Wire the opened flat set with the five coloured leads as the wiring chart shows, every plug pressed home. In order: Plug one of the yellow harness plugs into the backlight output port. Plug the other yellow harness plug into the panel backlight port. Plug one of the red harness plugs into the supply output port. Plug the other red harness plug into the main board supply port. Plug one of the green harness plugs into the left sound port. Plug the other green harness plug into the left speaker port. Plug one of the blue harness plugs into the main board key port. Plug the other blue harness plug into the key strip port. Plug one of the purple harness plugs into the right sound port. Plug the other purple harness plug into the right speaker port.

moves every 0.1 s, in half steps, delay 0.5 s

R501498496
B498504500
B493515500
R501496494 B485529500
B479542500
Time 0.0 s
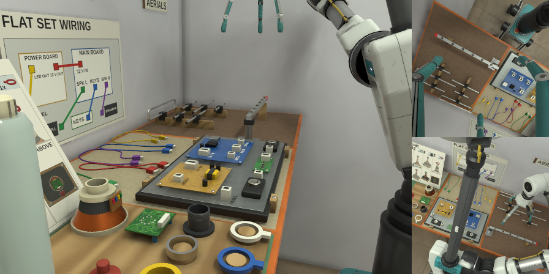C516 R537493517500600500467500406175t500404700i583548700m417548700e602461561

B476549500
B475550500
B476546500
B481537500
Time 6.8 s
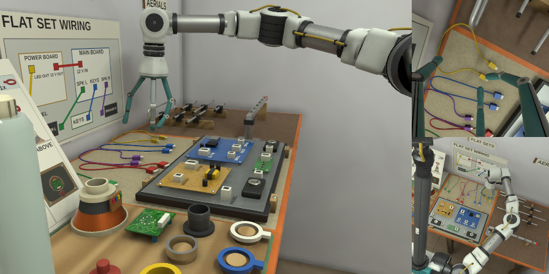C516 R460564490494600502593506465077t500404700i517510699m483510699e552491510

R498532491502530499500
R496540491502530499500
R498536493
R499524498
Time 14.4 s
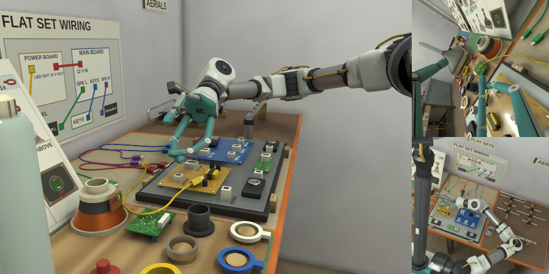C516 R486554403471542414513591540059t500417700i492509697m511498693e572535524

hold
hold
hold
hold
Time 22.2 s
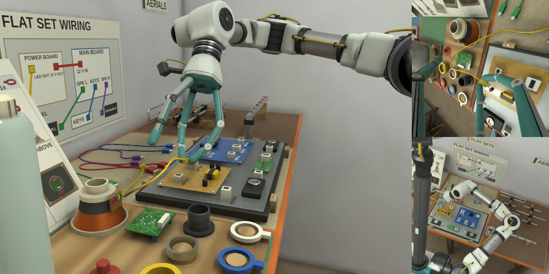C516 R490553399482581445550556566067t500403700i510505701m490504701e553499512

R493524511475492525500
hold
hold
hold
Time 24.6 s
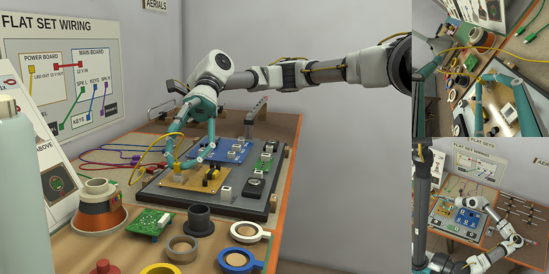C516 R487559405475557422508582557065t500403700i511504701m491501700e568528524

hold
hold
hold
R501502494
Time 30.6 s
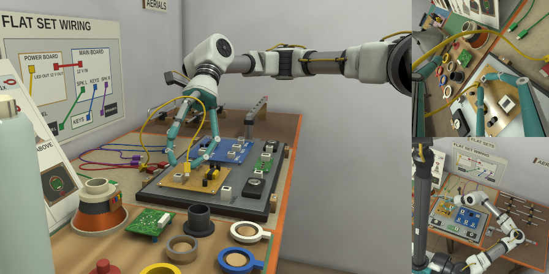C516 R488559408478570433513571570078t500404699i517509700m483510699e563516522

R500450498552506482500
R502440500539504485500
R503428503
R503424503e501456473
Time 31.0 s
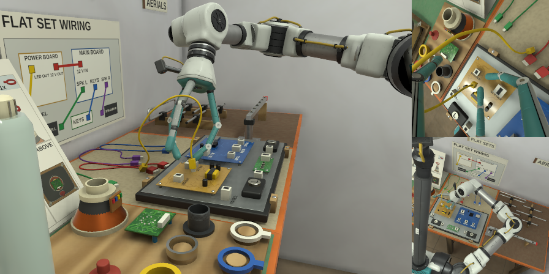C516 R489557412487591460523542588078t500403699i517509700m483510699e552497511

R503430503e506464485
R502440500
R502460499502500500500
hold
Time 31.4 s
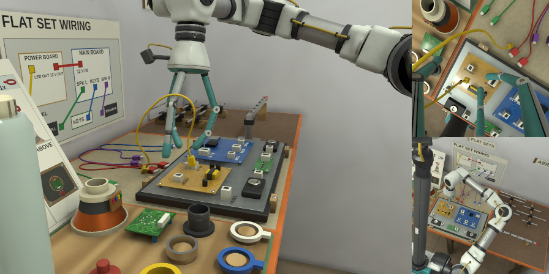C516 R489551414496599489530512595078t500403699i517509700m483510699e543482495

hold
hold
hold
hold
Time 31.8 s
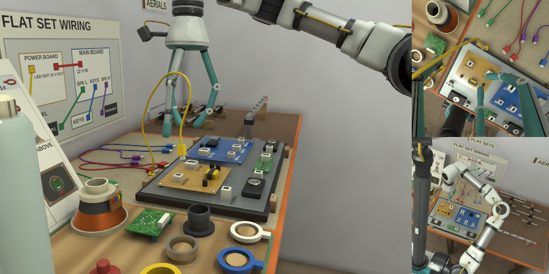C516 R490540415498600493530507595078t500403699i517509700m483510699e543475491

hold
hold
hold
hold
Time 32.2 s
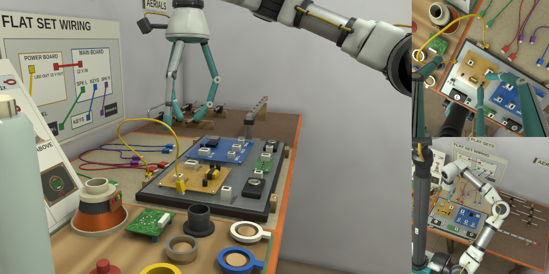C516 R490538415498600494530506595078t500403699i517509700m483510699e544474491

hold
hold
hold
hold
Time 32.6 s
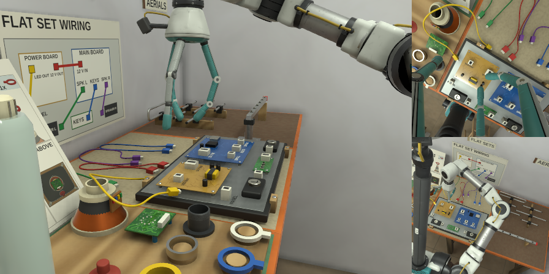C516 R490538415498600494530506595078t500403699i517509700m483510699e544474491

hold
hold
hold
hold
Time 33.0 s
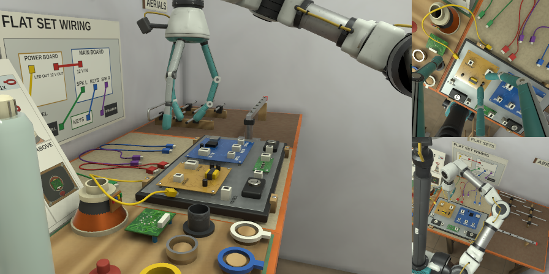C516 R490538415498600494530506595078t500403699i517509700m483510699e544474491

hold
hold
hold
hold
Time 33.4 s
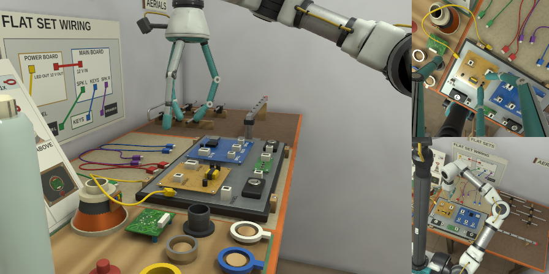C516 R490538415498600494530506595078t500403699i517509700m483510699e544474491

hold
hold
hold
hold
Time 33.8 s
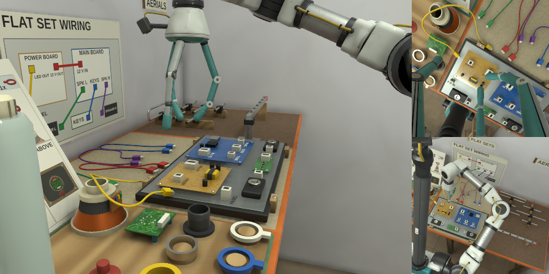C516 R490538415498600494530506595078t500403699i517509700m483510699e544474491

hold
hold
hold
hold
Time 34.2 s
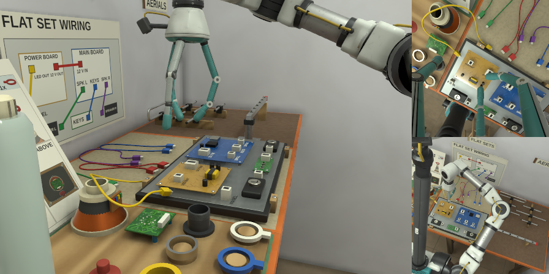C516 R490538415498600494530506595078t500403699i517509700m483510699e544474491

hold
hold
hold
hold
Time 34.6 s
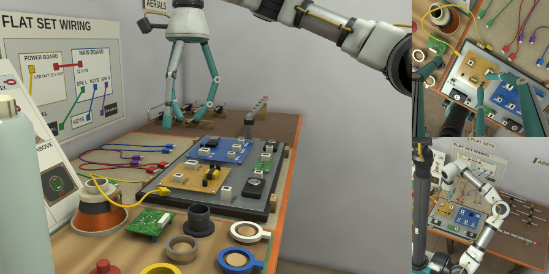C516 R490538415498600494530506595078t500403699i517509700m483510699e544474491

hold
hold
hold
hold
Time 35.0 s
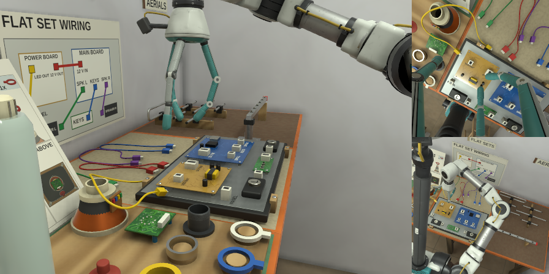C516 R490538415498600494530506595078t500403699i517509700m483510699e544474491

hold
hold
hold
hold
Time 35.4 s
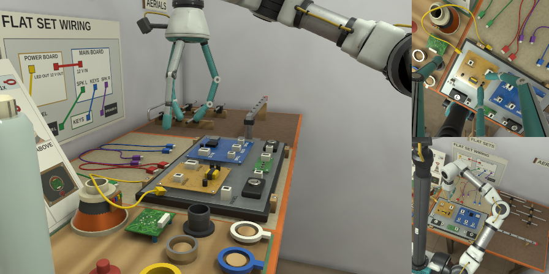C516 R490538415498600494530506595078t500403699i517509700m483510699e544474491

hold
hold
hold
hold
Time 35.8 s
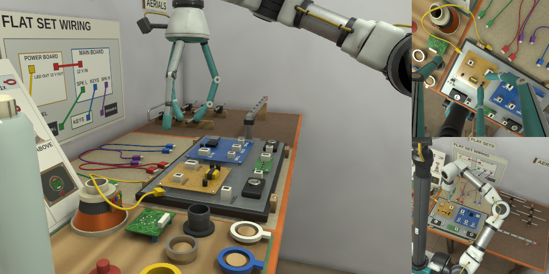C516 R490538415498600494530506595078t500403699i517509700m483510699e544474491

hold
R496514468499510512500
R489530439495520526500
R485544414494532540500
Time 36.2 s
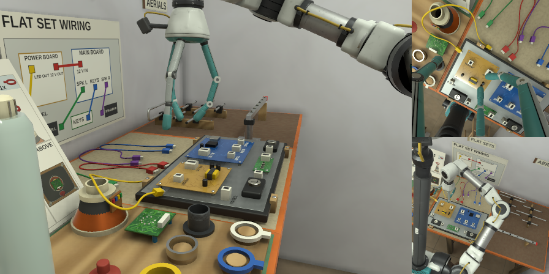C516 R490538415498600494530506595078t500403699i517509700m483510699e544474491

R483550405490538547500
R481558404487540550500
R478566410483538549500
R473570427485530542500e480496458
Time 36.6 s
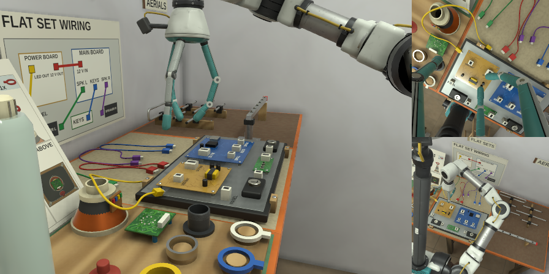C516 R490538414497600494531507595078t500403699i517509700m483510699e544474491

R472568447488520530500e480504466
R479548470491512518500e485508478
R489528485e490510489
Re496510501
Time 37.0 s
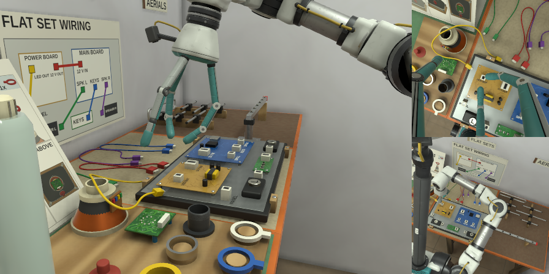C516 R485546401473596493546519587078t500403699i517509700m483510699e542472486

hold
hold
hold
hold
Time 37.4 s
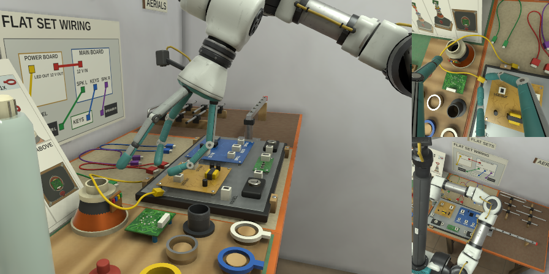C516 R480556391455589492552534578078t500403699i517509700m483510699e539471480

hold
R496520493500498498500
R490540489499496496500
R488548489
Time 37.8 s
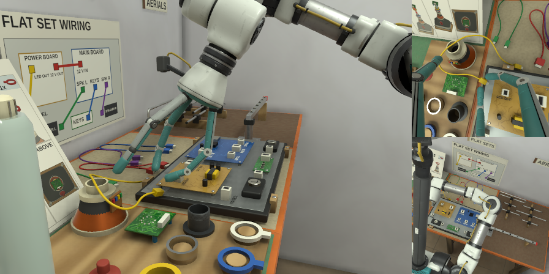C516 R479557391453588491552536577078t500403699i517509700m483510699e539471479

R488540491
R491524494
R495514495
R497508497
hold
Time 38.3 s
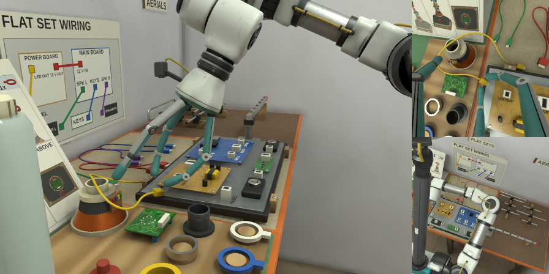C516 R478561390454588490552535578078t500403699i517509700m483510699e538473479

hold
R500498498
hold
hold
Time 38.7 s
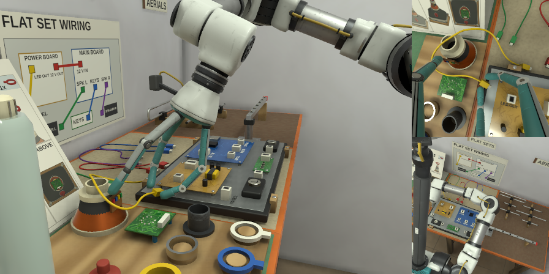C516 R477565389455589490552535578078t500403699i517509700m483510699e536477478

Ri491495500m510494500
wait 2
Ri493497498m506497499
Ri489497497m510496498
Ri486496496m513496497
Ri483497495m516496496
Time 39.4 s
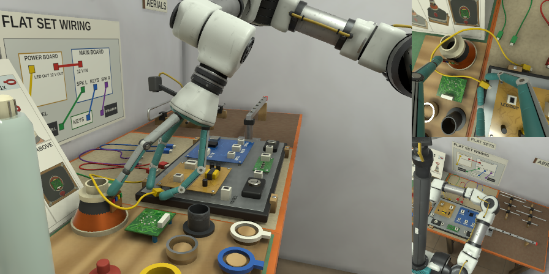C516 R476566389455589490552535578074t500403699i515508700m485509699e535477478

Ri481498494m518497494
Ri479499493m520498493
hold
hold
